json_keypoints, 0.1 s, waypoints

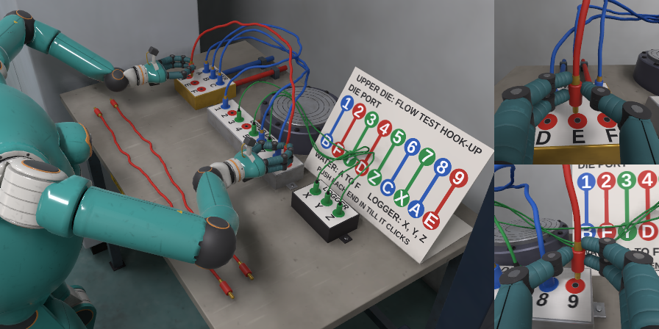R 638 -149 972, 100 9 -4, 9 -100 2, 8, tips 0 -12 143, 12 13 145, -12 15 146. L 621 348 975, 100 -4 -8, -4 -100 -4, 8, tips 0 12 144, 12 -12 146, -12 -14 147. Base. Camera -18 -1030 1830, 40 65 -64, 85 -53 0
{"right": {"points": [518.1, -160.1, 976.4, 636.3, -135.2, 971.3, 638.8, -163.6, 972.0], "thumb": [0.0, -11.9, 142.6], "index": [11.5, 12.7, 144.8], "middle": [-11.5, 14.6, 145.6]}, "left": {"points": [501.1, 352.6, 984.8, 620.0, 333.6, 974.5, 621.3, 362.0, 975.7], "thumb": [0.0, 12.4, 144.3], "index": [11.5, -12.1, 145.6], "middle": [-11.5, -14.2, 146.5]}, "base": [0.0, 0.0, 0.000]}

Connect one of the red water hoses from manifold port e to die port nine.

{"right": {"points": [519.0, -152.7, 973.6, 638.2, -137.0, 966.8, 639.2, -156.9, 967.4], "thumb": [0.0, 9.9, 130.6], "index": [11.5, -4.5, 137.2], "middle": [-11.5, -4.8, 136.5]}, "left": {"points": [502.5, 345.5, 977.3, 622.1, 334.9, 968.0, 622.3, 354.8, 969.0], "thumb": [0.0, -13.8, 129.4], "index": [11.5, 7.3, 136.7], "middle": [-11.5, 8.7, 136.5]}, "base": [0.3, -0.5, 0.000]}
